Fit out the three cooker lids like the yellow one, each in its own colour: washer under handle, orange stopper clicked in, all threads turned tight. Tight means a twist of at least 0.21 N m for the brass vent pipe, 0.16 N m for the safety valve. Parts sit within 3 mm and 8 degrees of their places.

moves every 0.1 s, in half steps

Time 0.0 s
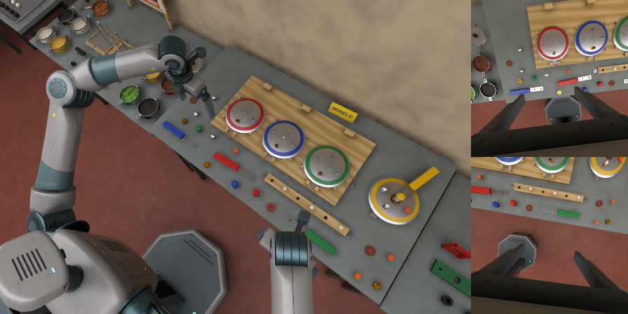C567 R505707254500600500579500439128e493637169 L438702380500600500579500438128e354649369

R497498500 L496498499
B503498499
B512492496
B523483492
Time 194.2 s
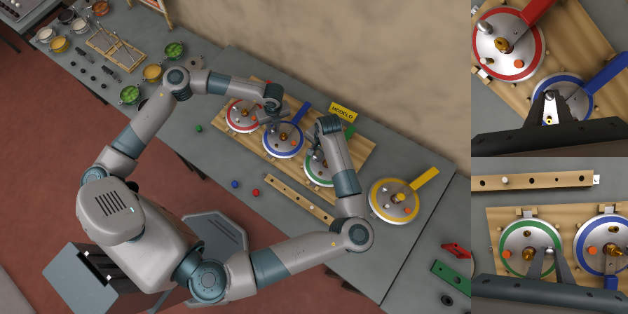C567 R548766351500600500444500583025e554712267 L506766384501600500598499519025e422689398

R497500500500652500500 L497500500500652500500e507512498
R497500500500652500500 L497500500500652500500
R498500499500652500500 L497500500500652500500
R498500499500652500500 L498500499500650500500
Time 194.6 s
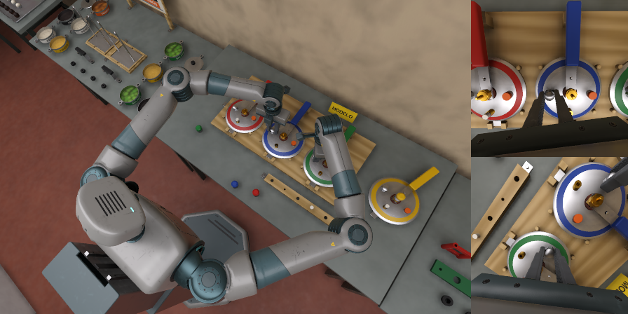C567 R548766351500600500525500597025e554714267 L506766384501600500580499440025e421690398

R498498499500654500500 L498500499500650500500
R497498500500646500500 L498500499500644500500
R497498500500606500500 L498498499500606500500
R497498500500560500500
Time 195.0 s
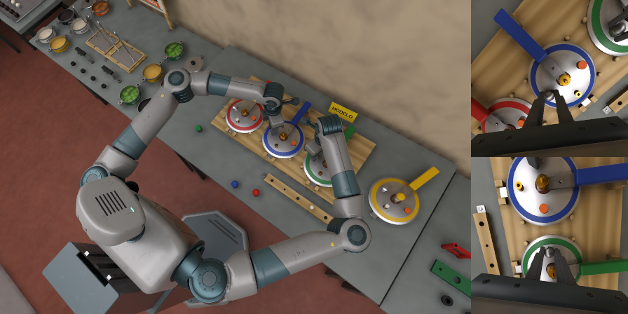C567 R548766351500600500583500556025e554716267 L506766384500600499520499402025e422692398

hold
hold
hold
hold
R497500500500500500510 L498500499500500500510
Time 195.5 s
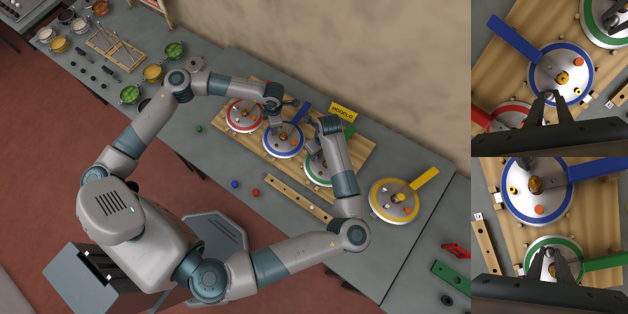C567 R548766351500600500586500551025e554716267 L506766384500600499515499401025e422693398

R497500500500500500509 L497500500500500500509
L497500500
hold
R496498499500474500500 L496498499500476500500
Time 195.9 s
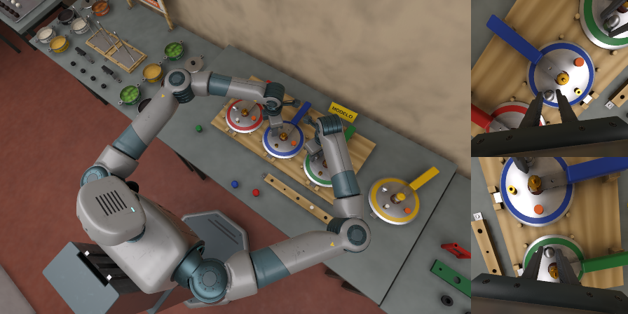C567 R548766351499600500586500551034e554716268 L506766384500600499515499401034e422693398

R497498497500430500500 L496498499500430500500
R498498499500388500500 L497498500501388498500
R498496499500362500500 L497498500501362498500e505490497
R497496500501352498500 L497498500501352498500
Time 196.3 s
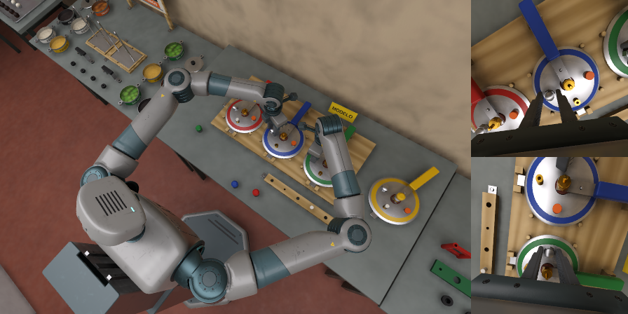C567 R548766350499600500552501585034e554715267 L506766384501600500559500419034e422692398

R497496500501348498500 L497498500500348500500
R497498500500348500500 L497498500500348500500
R497498500500348500500 L498498499498348499500
R497498500500348500500 L498498499500348500500
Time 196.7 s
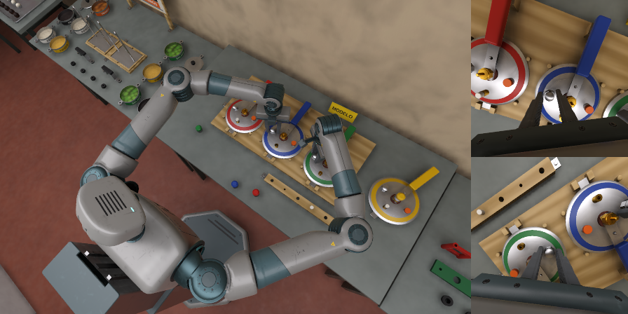C567 R548766351500600499471500596034e554713267 L506766384500600501600500490034e422690398

R497498500500346500500 L496498499500346500500e505488494
R498496499500346500500 L496498499500346500500
R498496499500348500500 L497496500501348498500
R497496497500348500500 L497496500501348498500
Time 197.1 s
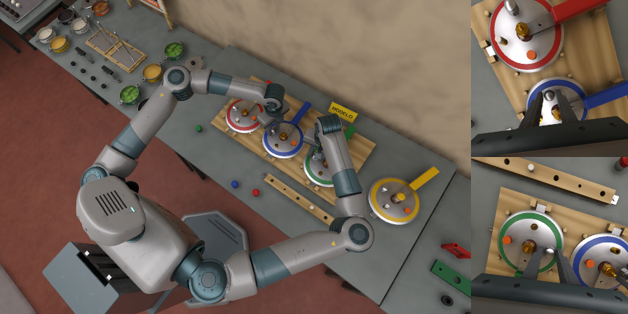C567 R548766351500600499409500542034e554711267 L506766384500600501573500568034e422687397

R496498499500348500500 L497498500500348500500
R497498500500348500500 L497498500500348500500
R497498500500348500500 L497498500500348500500e504486493
R497498500500348500500 L496498499501348498500
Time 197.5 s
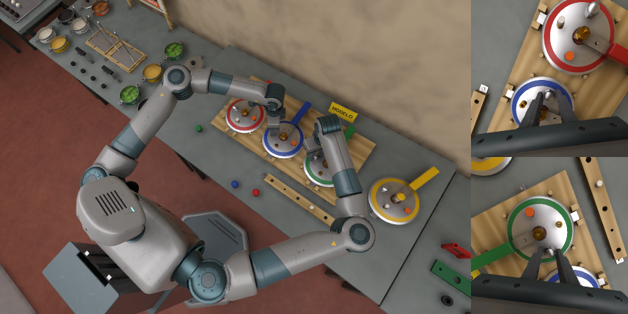C567 R548766351500600500408500460034e555710267 L506766384499600500498500600034e423686396

R498498499500348500500 L496498499501346498500
R498496499500346500500 L496498499500346500500
R498496499500346500500 L497498497500346500500
R497498500500346500500 L497498500500348500500
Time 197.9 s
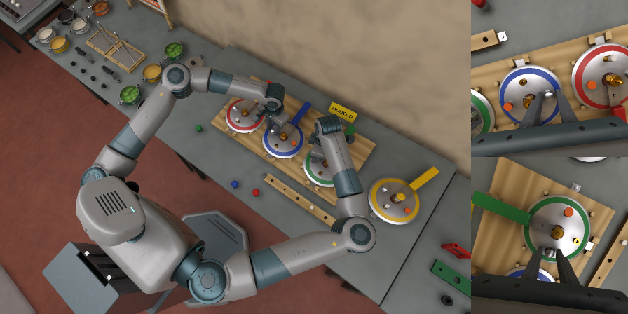C567 R548766351500600500469500405034e555709266 L506766384499600500423499564034e423682395

R496498499500348500500 L498498499500348500500
R496498499500348500500 L498498499500348500500e506480490
R496498499500348500500 L496498499500348500500
R497498500500348500500 L497496500500348500500
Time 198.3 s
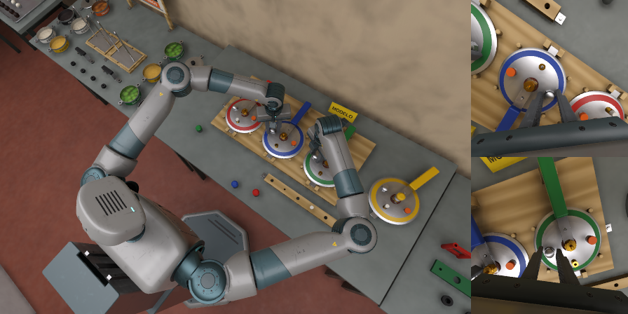C567 R548766351500600500551500414034e555708266 L506766384499600499401499485034e424679394

R497496500500348500500 L497496500500348500500
R497496500500372500500 L497498500500372500500
R497496500500418500500 L497498500500418500500
L496498499500460500500
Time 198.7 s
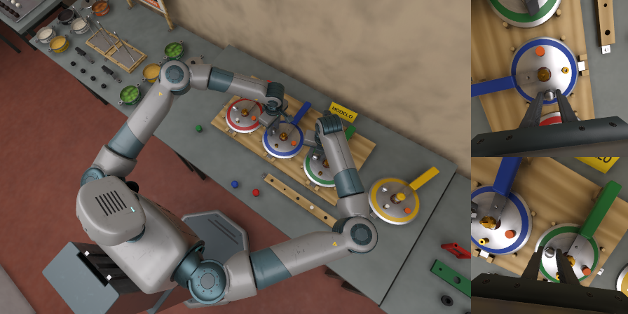C567 R548766351499600500595501470034e555707266 L506766384500600499436499423034e424675393

hold
hold
hold
R498498499498500499466 L498498499500500500466
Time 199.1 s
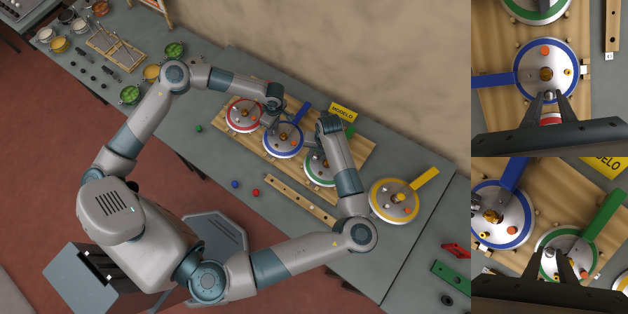C567 R548766351499600500597501475034e555707266 L506766384500600499441499419034e424675393

hold
hold
hold
R497498500501506498500 L497498500500508500500
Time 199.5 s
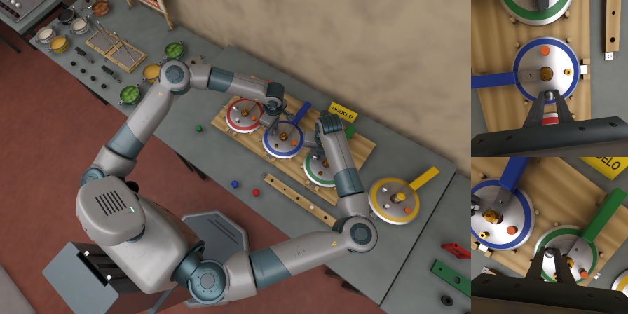C567 R548766351499600500597501475025e555707266 L506766384500600499441499420025e424675393

R497498500501546498500 L497498500500548500500
R497498500500592500500e499498504 L497498500500592500500
R497498500500628500500 L497498500500628500500
R497498500500644500500 L497498500500644500500
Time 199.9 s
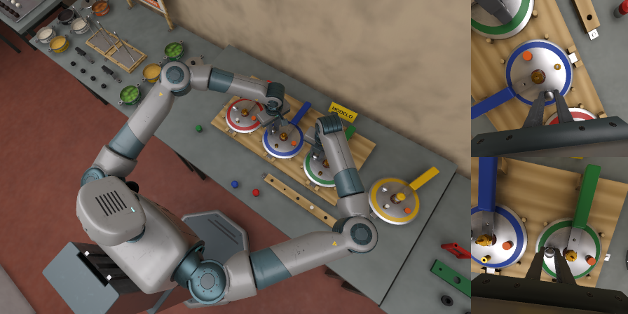C567 R548766351499600500574501433025e555707266 L506766384499600499410499457025e424677393

R497498500500650500500 L497498500500650500500
R497498500500652500500 L497498500500652500500
R497498500500654500500 L496498499500654500500
R497498500498654499500 L496498499500654500500
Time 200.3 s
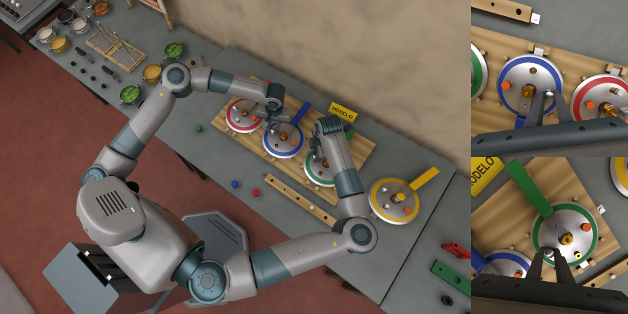C567 R548766351500600501499501400025e555708266 L506766384499600500408499539025e424681395

R497498500500654500500 L496498499498654499500e502520504
R496498499500652500500 L497498500500652500500
R496498499500652500500 L497498500500652500500
R497498500500652500500 L497498500500652500500
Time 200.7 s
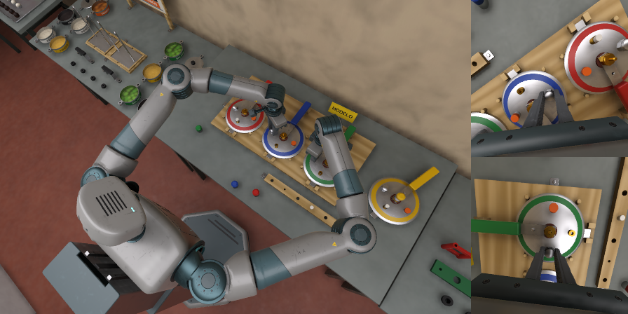C567 R548766351500600500432501427025e555709266 L506766384499600501458499591025e423684396

R497498500500652500500 L497498500500652500500
R497498500500652500500 L497498500500652500500
R497498500500652500500 L497498500500654500500
R497498500500654500500 L497498500500654500500
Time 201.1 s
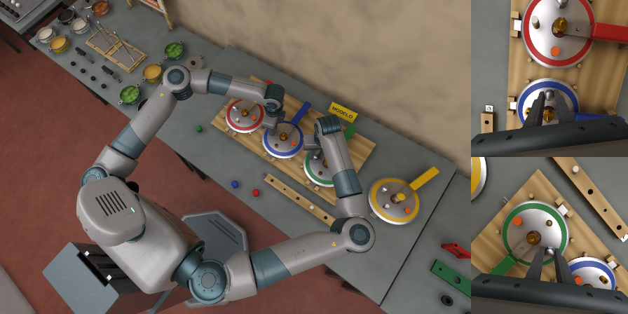C567 R548766351501600500400501502025e555710267 L506766384500600501540499592025e422687397

R497496500500654500500 L497498500500654500500
R497496500500654500500 L497498500500652500500
R497496500500652500500 L497496500500652500500
R497496500500652500500 L497496500500652500500e503512500
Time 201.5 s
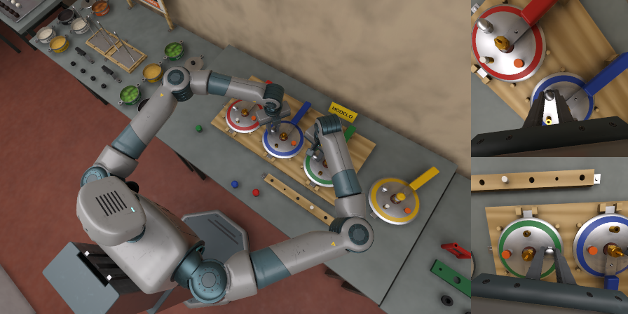C567 R548766351500600500444500583025e554712267 L506766384501600501598499520025e422689398

R497496500500652500500e497506503 L497496500500652500500
R498496499500654500500 L497496500500652500500
R497496497500654500500 L497496500500652500500
R497496497500652500500 L497496500500654500500
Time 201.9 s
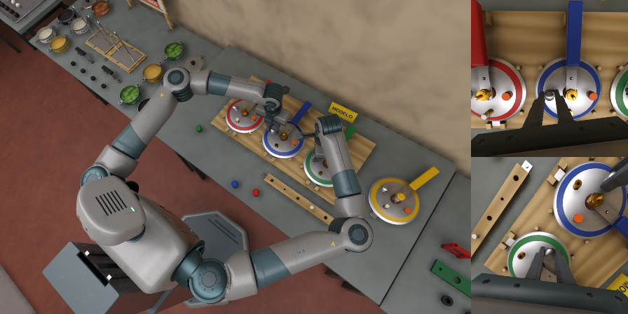C567 R548766351500600500515500599025e554713267 L506766384501600500586499449025e421691398

R496496499500652500500 L497496500500654500500
R496496499500644500500 L497496497500646500500
R497496500500606500500 L497496497500606500500
R497496500500560500500 L497496497500560500500
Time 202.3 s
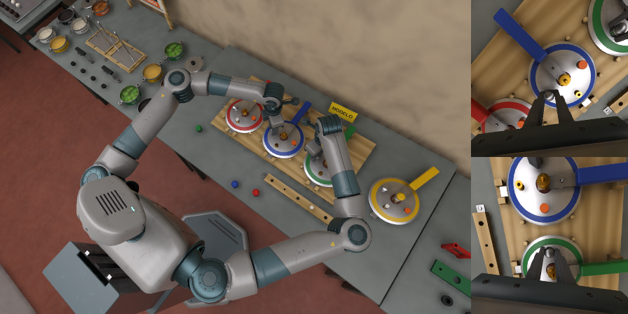C567 R548766351500600500580500560025e554715267 L506766385500600499525499403025e421693398

hold
hold
hold
hold
R496498499500500500510 L496498499500500500510
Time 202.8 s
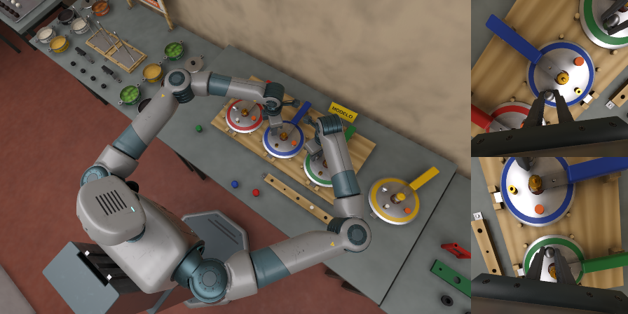C567 R548766351499600500586501551025e554716268 L506766384500600499515499401025e422693398

R496498499500494500509 L496498499500492500509
R496498499500454500500 L496498499500454500500
R496498499500408500500 L497500500500408500500
R497498500500372500500 L497500500500372500500e507492495
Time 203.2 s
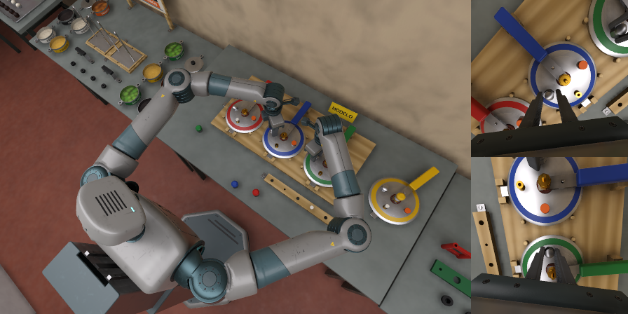C567 R548766351500600500574501567027e554715268 L506766384500600499534499406034e422693398

R497498500500354500500 L497500500500354500500
R498498499500350500500 L498498499500350500500
R497498497500348500500 L497496500500348500500
R497498497500348500500 L497496500501348498500
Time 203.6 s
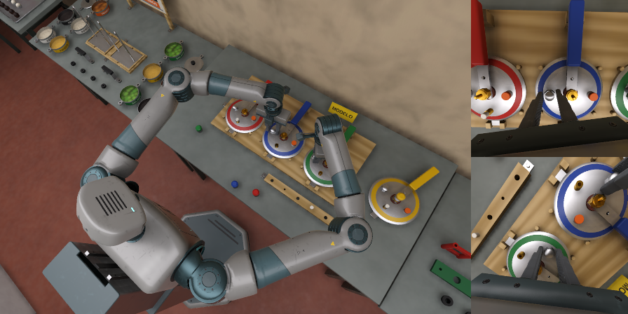C567 R548766351500600499503501600034e554713267 L506766384500600500592500460034e422691398

R497496500500348500500 L497498500501348498500
R497496500500348500500 L496498499500348500500
R497496500502348501500 L496498499500348500500
R497498500502346501500 L497498500500346500500e509490492
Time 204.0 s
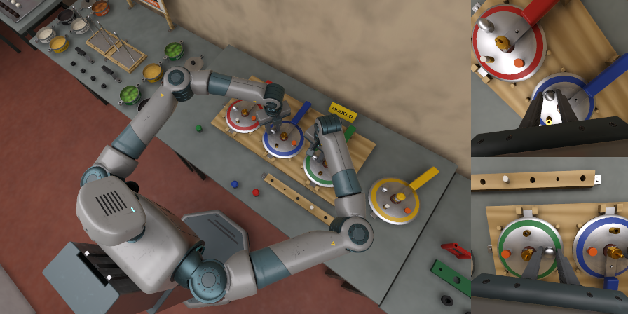C567 R548766351500600499435501576034e554712267 L506766384500600501595500532034e422689397

R498498499500346500500 L497498500500346500500
R498498499500348500500 L497496500501348498500
R497498500500348500500 L496498499501348498500
R497498500500348500500 L496498499501348498500e509486492
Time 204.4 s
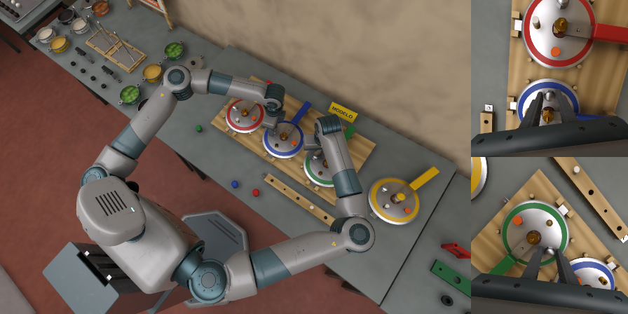C567 R548766351500600500400500491034e555710267 L506766384500600501529499596034e423687397

R497496500500348500500 L497498500500348500500
R498496499500348500500 L497498500500348500500
R498496499500348500500 L498496499500348500500
R497498500500346500500 L497498497500346500500
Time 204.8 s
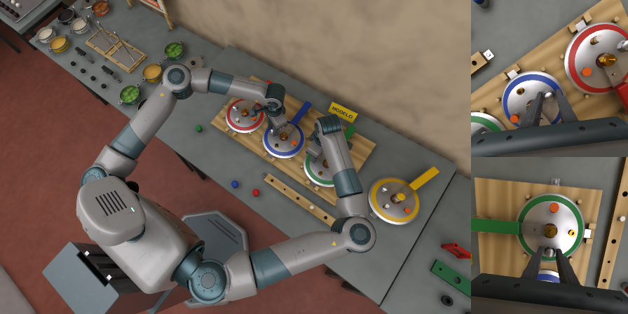C567 R548766351500600500433500426034e555709266 L506766384499600501457499590034e423684396

R496498499500346500500 L497498497501346498500
R496498499500348500500 L497498500501348498500
R496498499500348500500 L497498500500348500500e505480491
R497498500500348500500 L498496499500348500500
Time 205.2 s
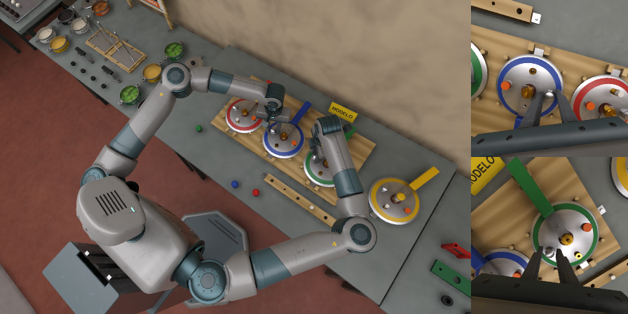C567 R548766351500600500521500402034e555708266 L506766384499600500401499517034e423681395

R498496499500348500500 L497498500500348500500
R498496499500348500500 L497498500500348500500
R498496499500354500500 L496498499500354500500
R497498500500394500500 L496498499500394500500
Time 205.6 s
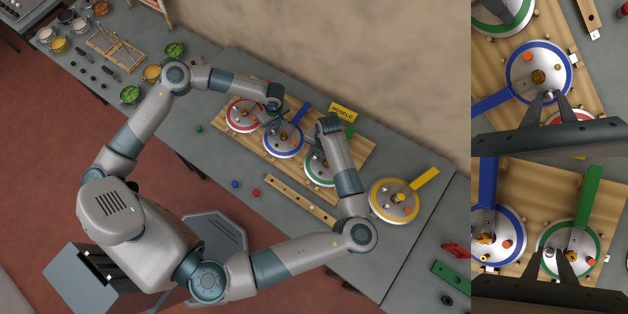C567 R548766351499600500587501451034e555707266 L506767384500600499421499438034e424677394

R497498500500440500500 L497496500500440500500
hold
hold
hold
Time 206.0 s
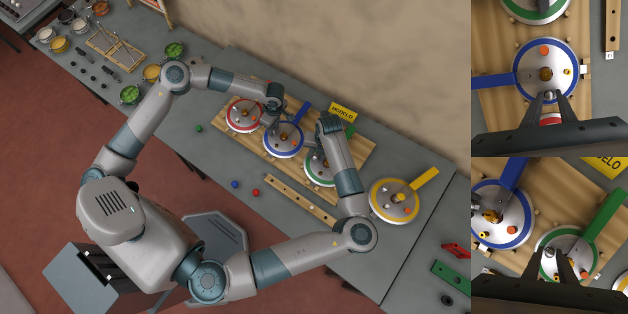C567 R548766351499600500597501475034e555707266 L506766384500600499440499420034e424676393

L497498497
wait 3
R494498500
hold
hold
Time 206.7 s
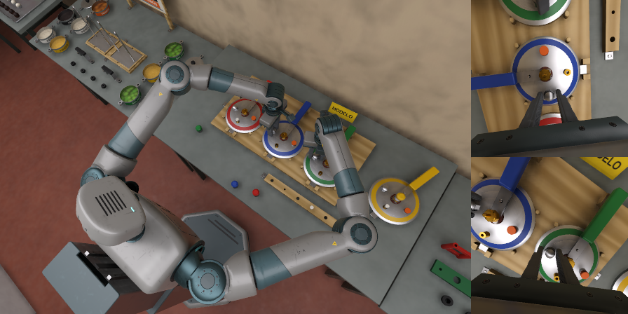C567 R548766351499600500597501475034e555707266 L506766384500600499440499420034e424676393

hold
hold
R498496499500500500466 L497498497500500500466
hold
hold
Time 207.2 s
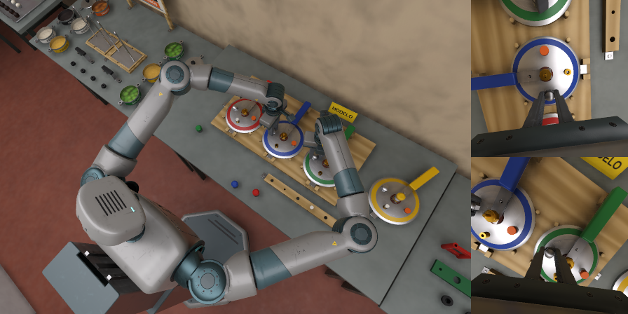C567 R548766351499600500597501475026e555707266 L506766384500600499440499420025e424676393

hold
R497496500501524498500 L496498499500524500500
R497496500501570498500 L496498499500570500500
R497496500500612500500e499498504 L496498499500612500500
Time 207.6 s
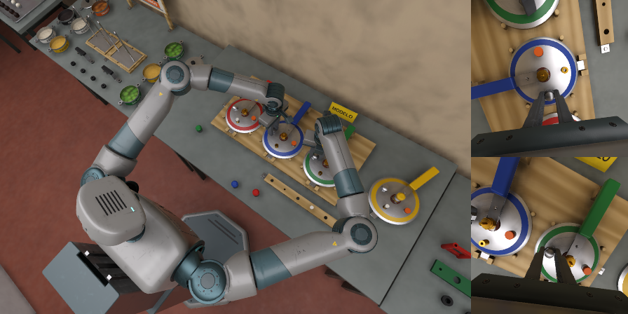C567 R548767351500600500590501456026e555707266 L506766384499600499425499433025e424676393

R497496500500638500500 L497498500500638500500
R497496500500648500500 L497498500500648500500
R497496500498652499500 L497498500500652500500
R497496500500652500500 L497498500498652499500
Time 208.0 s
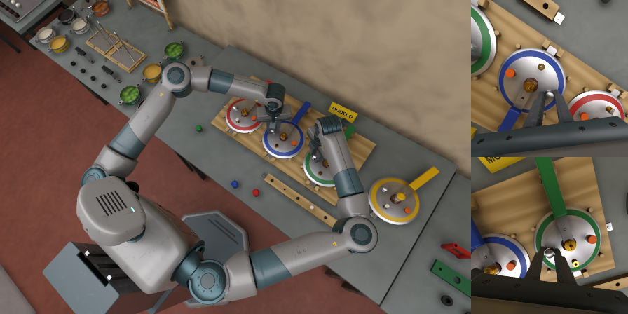C567 R548767351500600500530500405026e555707266 L506766384499600500400499508025e424680394

R497496500500652500500 L497498500498652499500
R496496499500652500500 L497498500498652499500
R496496499500652500500 L497498500500652500500e502516501
R496496499500652500500 L497498500500654500500
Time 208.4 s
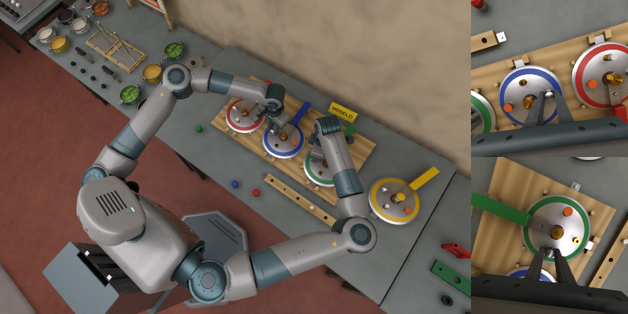C567 R548767351500600500449501414026e555708266 L506766384499600501440499580025e423684396

R497496500500654500500 L497498500500654500500
R497496500500654500500 L496498499500654500500
R497496500500654500500 L496498499500652500500
R497496500500652500500 L496498499499652502500
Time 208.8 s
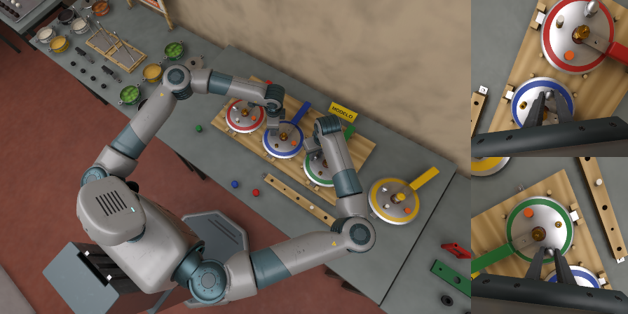C567 R548767351500600500402500482026e555710267 L506766384500600501520499598025e423686396

R497496500500652500500 L497496500499652502500
R497496500500652500500 L497496500500652500500
R497496500500654500500 L497498500500652500500
R497496500500654500500 L497498497500652500500
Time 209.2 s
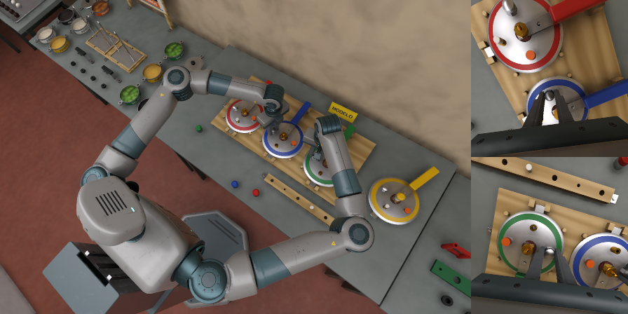C567 R548767351500600499415500552026e554711267 L506766384501600501581499559025e422689397

R497496500500652500500 L497496497499654502500
R497496500500652500500 L497496497500654500500
R497496500500652500500 L498496499500654500500e504510498
R497496500500654500500 L498496499500652500500
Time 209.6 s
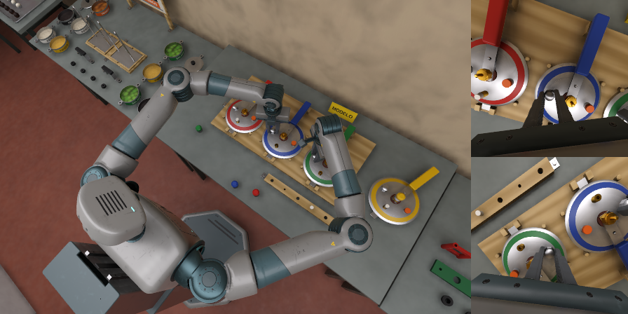C567 R548767351499600500483500598026e554713267 L506767384501600500598499478025e421691398

R497496500500654500500 L498496499500652500500
R497496500500652500500e498506506 L497496497500652500500
R497496500498652499500 L496496499500654500500
R497494500498626499500 L496496499500628500500
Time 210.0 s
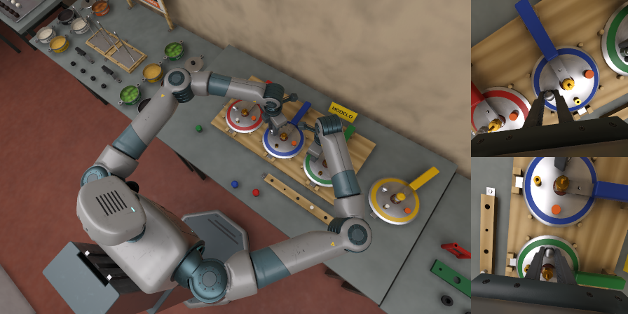C567 R548767351499600500562501578026e554715267 L506767384501600500549499413025e422692398

R498494499498582499500 L496496499500582500500
R497494497500540500500 L496496499500540500500
hold
hold
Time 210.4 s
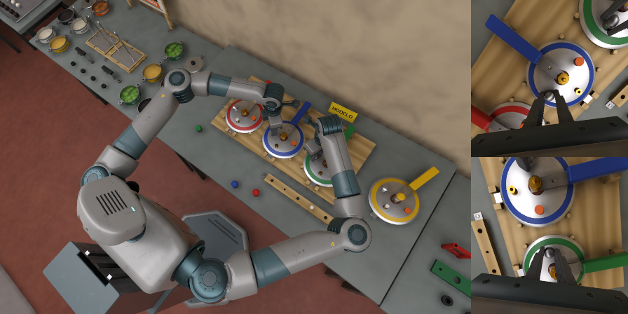C567 R548767351499600500586501551026e554715267 L506767384500600499514499401025e422693398

hold
R497496500501500498510 L497498500500500500510
R497498500501494498508 L497498500500492500509
R497498500501456498500 L497498500500456500500
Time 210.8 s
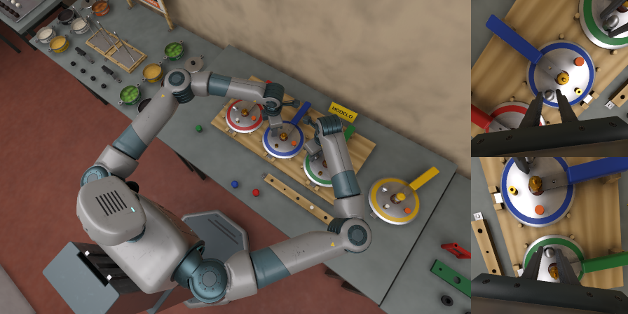C567 R548766351499600500586500551034e554715267 L506766384500600499515499401034e422693398

R497500500498414499500 L498500499500414500500
R497500500498380499500 L498500499500380500500
R497498500500366500500 L498498499500366500500e504488495
R497498497500360500500 L496498499500360500500
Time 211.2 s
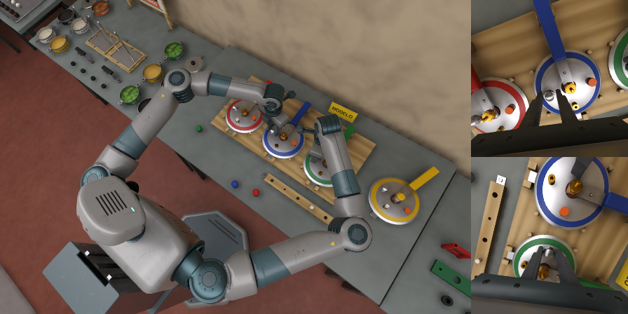C567 R548767351500600500538500593034e554714267 L506767384501600500571499430034e422692398

R497496497500360500500 L496496499500360500500
R497498497500358500500 L497498500500358500500
R497498500500358500500 L497498500500358500500
R499498502500358500500 L497498500500358500500
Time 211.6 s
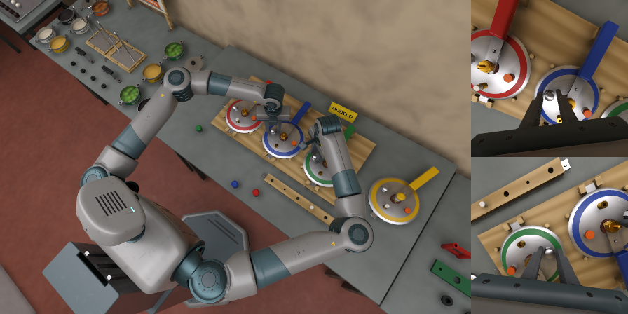C567 R548767351500600499471500596034e554712267 L506767384500600500600500491034e422690398

R497496500500360500500 L497498500500358500500
R497496500500360500500 L497498500501360498500
R496498499500358500500 L497498500501358498500
R497498500500358500500 L496496499501358498500
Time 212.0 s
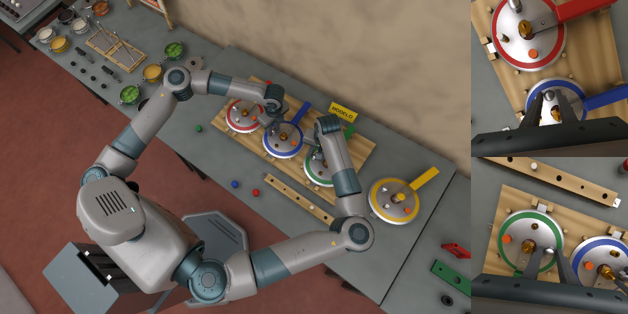C567 R548767351500600499408500538034e554711267 L506767384500600501570499571034e422689397

R497498500500358500500 L496496499500358500500
R498496499500358500500 L496498499500358500500e509488492
R498496499500358500500 L497498500500358500500
R498496499500358500500 L497498500500358500500
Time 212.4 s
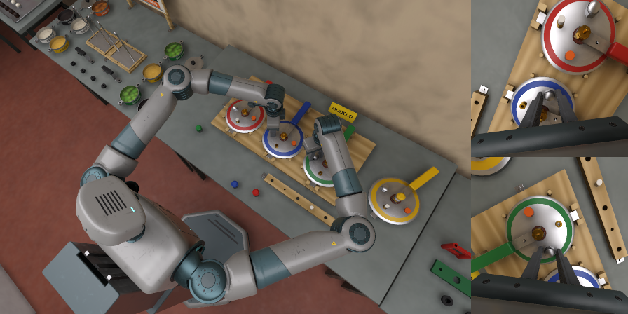C567 R548767351500600500408500461034e555710267 L506767384499600501499499600034e423686396

R497498500500358500500 L497498500500360500500
R497498500500360500500 L496498499500360500500
R497498500500360500500 L497498500501360498500
R497498497500358500500 L496498499501358498500
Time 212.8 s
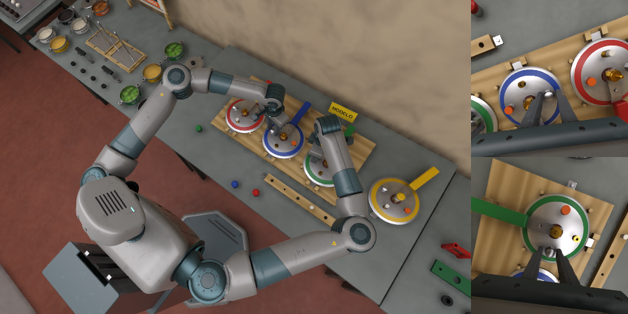C567 R548767351500600500453500412034e555709267 L506767384499600500436499577034e423684396

R497498497500358500500 L497498497500358500500e508484491
R496498499500358500500 L497498497500358500500
R497496500500366500500 L498496499500366500500
R497496500500402500500 L498496499500402500500
